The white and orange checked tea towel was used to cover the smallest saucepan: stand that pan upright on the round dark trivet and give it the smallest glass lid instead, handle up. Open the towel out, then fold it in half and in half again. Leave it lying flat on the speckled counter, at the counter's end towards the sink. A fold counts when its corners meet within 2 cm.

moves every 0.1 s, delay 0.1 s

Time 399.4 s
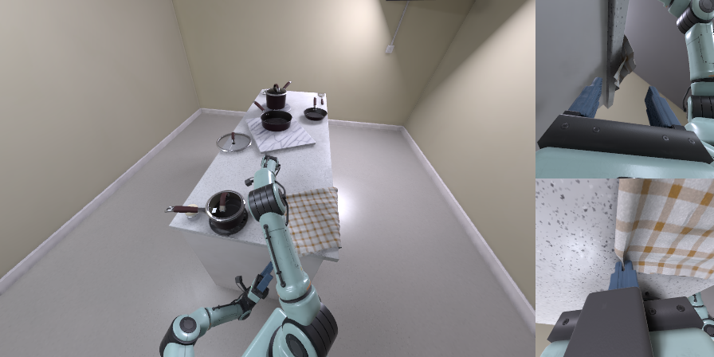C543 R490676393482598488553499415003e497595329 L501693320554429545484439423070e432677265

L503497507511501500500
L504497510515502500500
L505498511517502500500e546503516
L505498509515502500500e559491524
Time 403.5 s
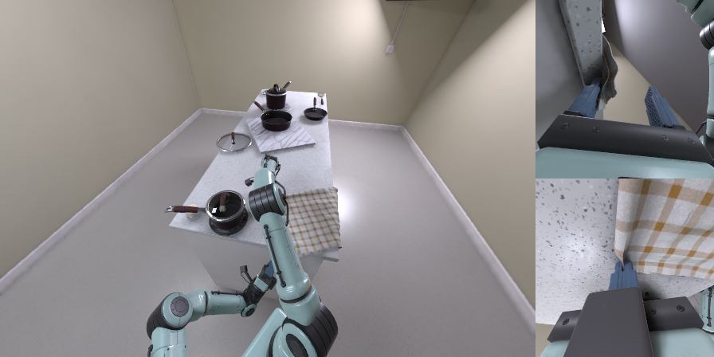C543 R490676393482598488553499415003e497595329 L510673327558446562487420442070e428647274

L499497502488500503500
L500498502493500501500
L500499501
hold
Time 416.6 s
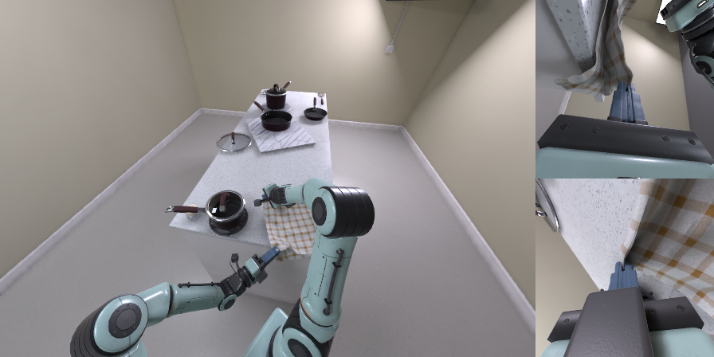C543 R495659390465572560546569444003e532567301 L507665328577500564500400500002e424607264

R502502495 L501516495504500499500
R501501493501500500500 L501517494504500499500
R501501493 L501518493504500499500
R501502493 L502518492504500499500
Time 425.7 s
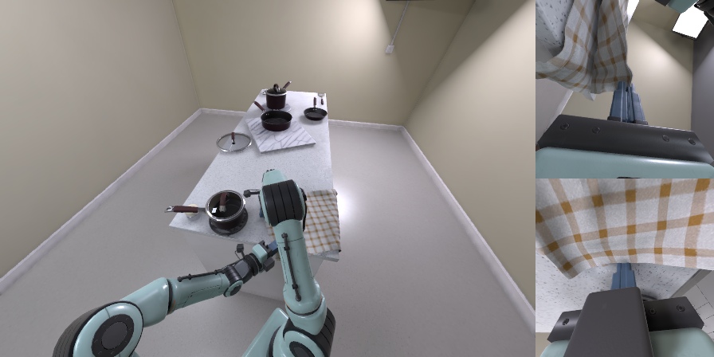C543 R491676374482598496521500402000e505576314 L513656332577514563503402517002e429595259

R499500503 L501506495502500500500
L501505495502500499500
R499500502 L500504496502500499500
L500502498
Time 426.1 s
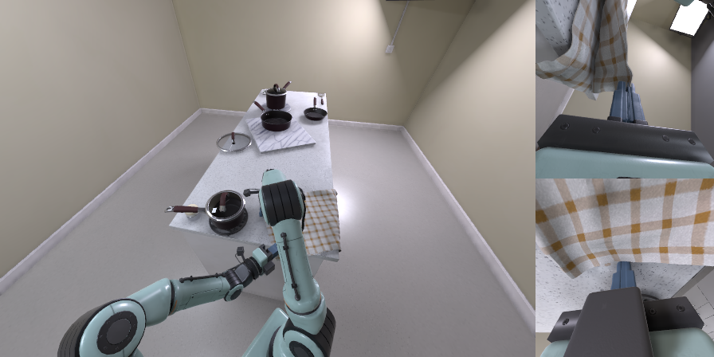C543 R491676375482598496521500402000e505577315 L513658330577511563503401515002e429596261

hold
hold
hold
R501497498
R502495495
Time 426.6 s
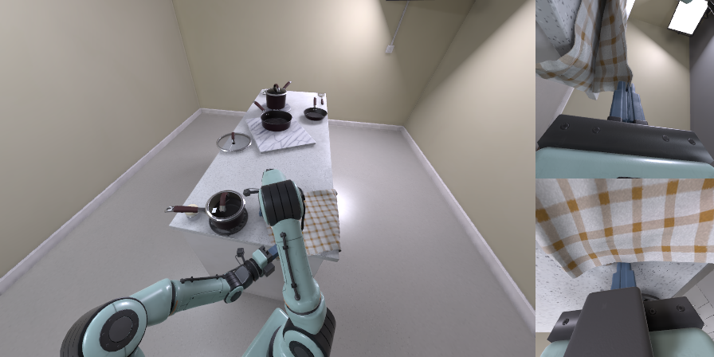C543 R491676375482598496521500402000e505577315 L513658330577510563502401513002e429596261

R503493492
R504494489
R505496487
R505499486
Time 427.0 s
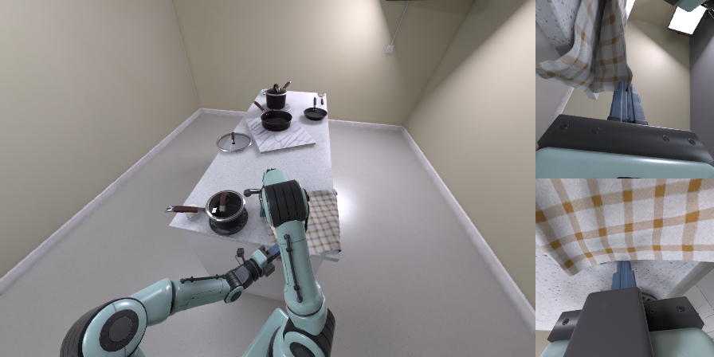C543 R492674372482598496521500402000e507574312 L513658330577510563502401513002e429596261

R505502487
R504505490
R503506494
R502507498
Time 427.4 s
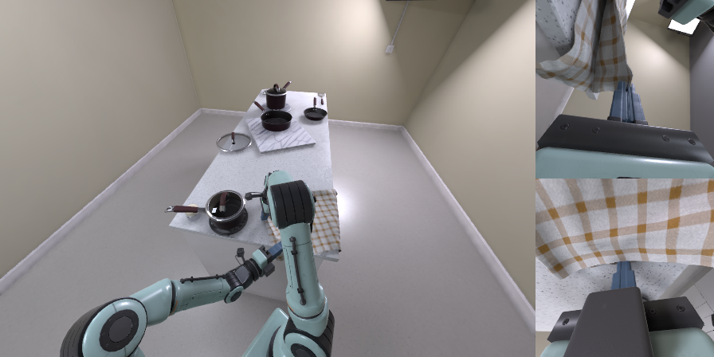C543 R493675368482598496521500402000e509573310 L513658330577510563502401513002e429596261

R500505501
R499503503
R499501505
R499500506
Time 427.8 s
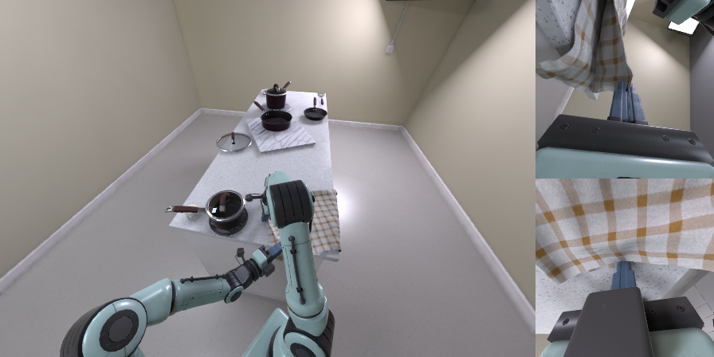C543 R493676369482598496521500402000e508573311 L513658330577510563503401513002e429596261

R499500506
R498500506
R498500506
R499500505
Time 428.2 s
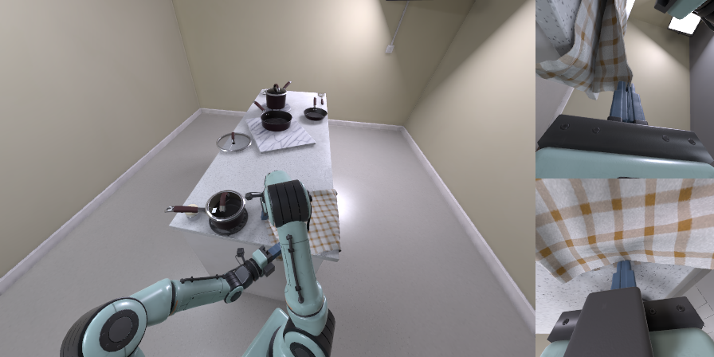C543 R493676371482598496521500402000e508574312 L513658330577510563503401513002e429596261

hold
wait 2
R500501501
R500503501
hold
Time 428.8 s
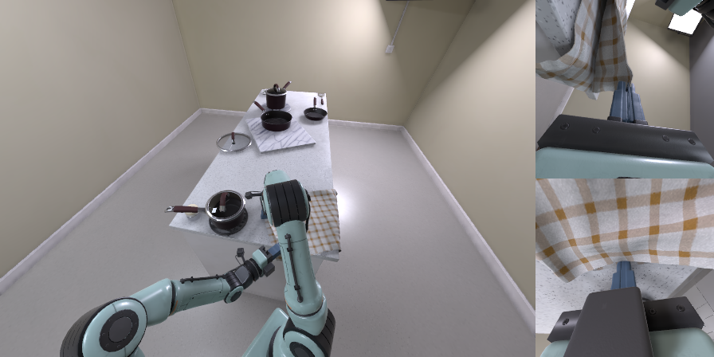C543 R493677372482598496521500402000e507575313 L513658330577510563502401513002e429596261

R499502502
R499502503
R499502505
R499502505
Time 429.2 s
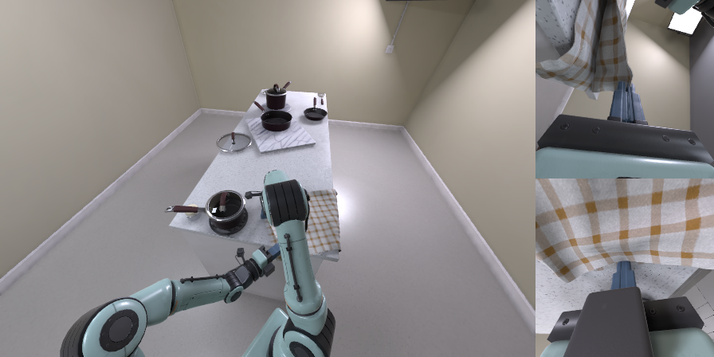C543 R493677372482598496521500402000e506576314 L513658330577510563502401513002e429596261

R499502505
R499502505
hold
hold
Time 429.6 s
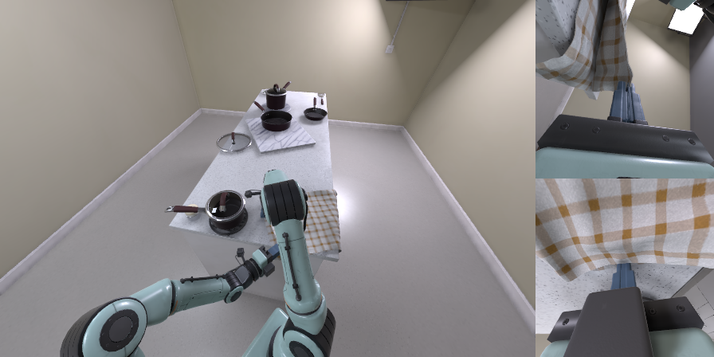C543 R492677374482598496521500402000e506576315 L513658330577510563502401513002e429596261

hold
hold
R499502502 L499503500501500500500
L499505499
R499502503 L498509498503500500500
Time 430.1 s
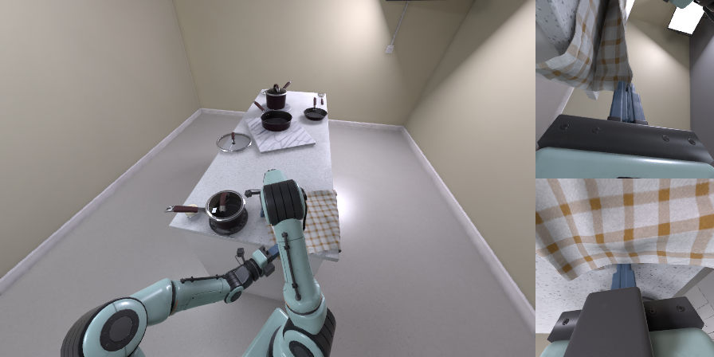C543 R492677375482598496521500402000e505577315 L513659330577510563503401512002e429597261

R499502504 L498510497503500499500
R499502504 L498512497504500499500
R499502504 L497512497504500499500
L497514498505500499500
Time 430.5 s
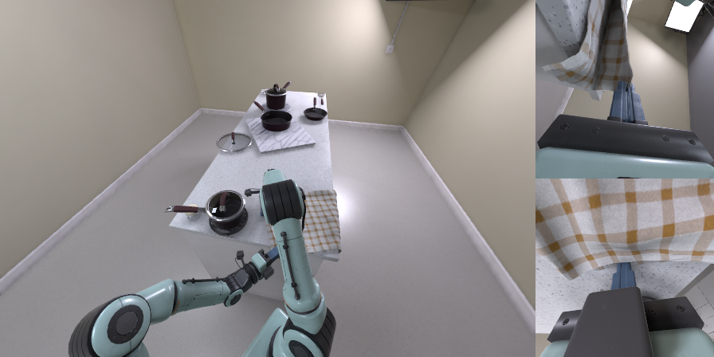C543 R492677376482598496521500402000e505577316 L513662329577507564502400508002e428601263

R499502502 L497515498506500499500
L497517497506500499500
L496518497506500499500
L496519496506500499500
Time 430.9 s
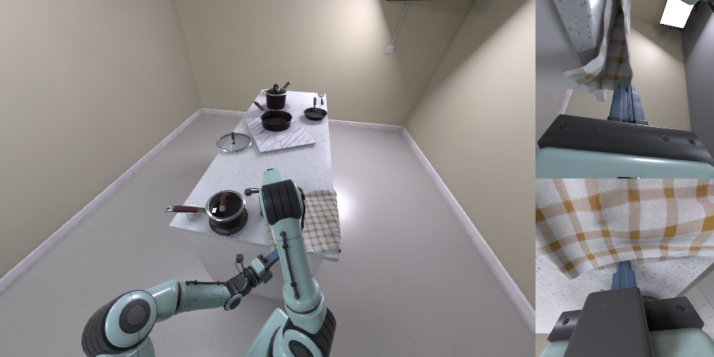C543 R492677376482598496521500402000e505578316 L511668328577501564500400501002e427608266

L496519497506500498500
L497518497506500498500
L497515497505500499500
L499510498
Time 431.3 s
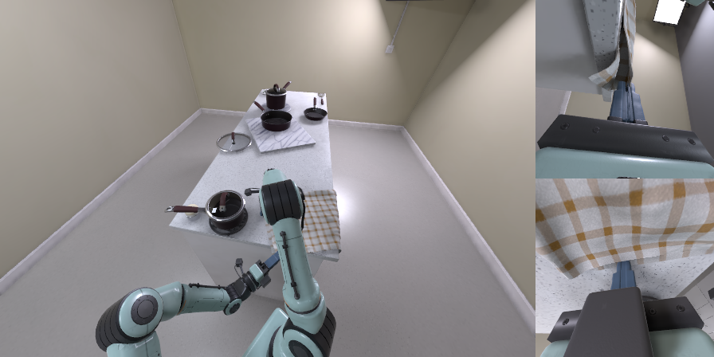C543 R492677376483598496521500402000e505578316 L510674326577495564498400495002e426616269

L499505499502500500500
hold
hold
hold
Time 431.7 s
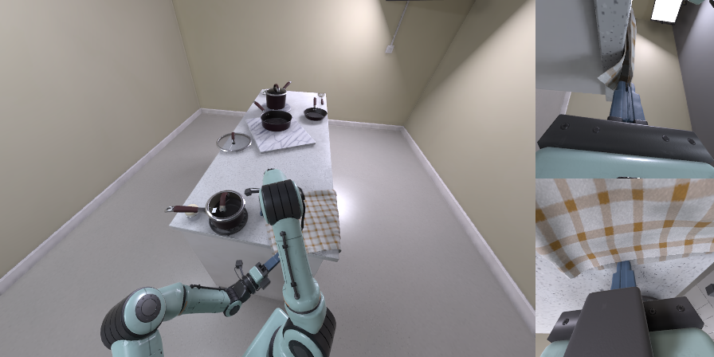C543 R492677376483598496521500402000e505578316 L510675326577494564498400493002e426617270

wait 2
L499502499502500499500
L499504497504500499500
L498506495505500499500
L498506495505500499528
L498504496504500499500
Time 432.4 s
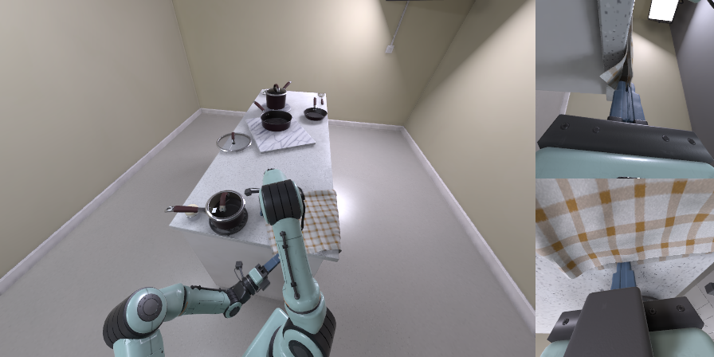C543 R492677376483598496521500402000e505578316 L510676325577491564498401489002e425621270

L499503497503500499540
L497502496503498499513
L493503494506497498525
L488505489511495497500
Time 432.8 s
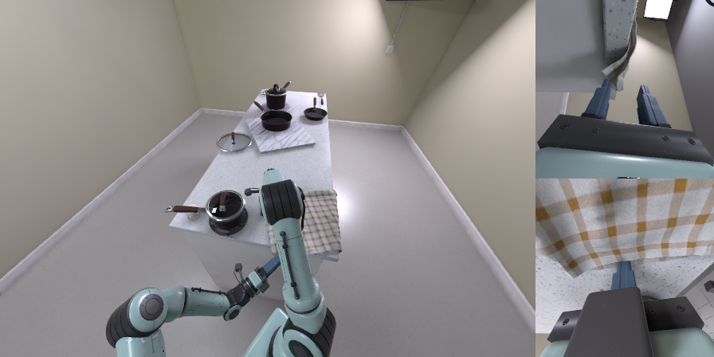C543 R492677376482598496521500402000e505578316 L509677324576488564497401485058e424624270

L485508488516494495503
L487510490520494494500
L490511496522495493500
L493511500523496492500
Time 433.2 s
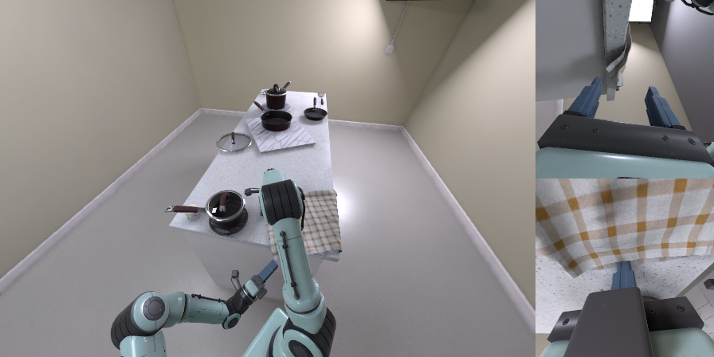C543 R492677376483598496521500402000e505578316 L505680320571474565493405470070e422633271

L495512503523497492500
L496512504522497493500
L496512504522497493500
L495512504522496493500
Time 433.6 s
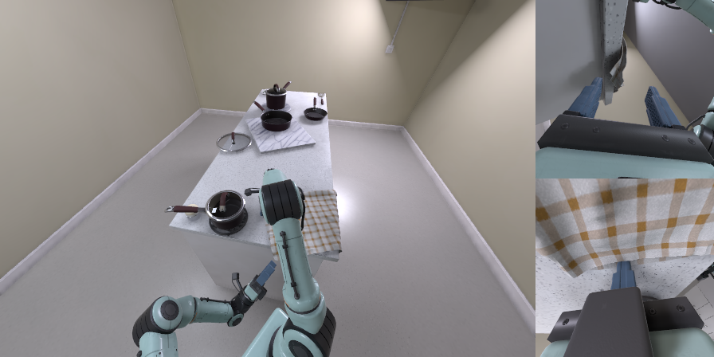C543 R492677376483598496521500402000e505578316 L503683321565451558487417445070e425650272

L495512504522497493500
L496510504519497494500
L498507503514498496500
L499504502508499497500
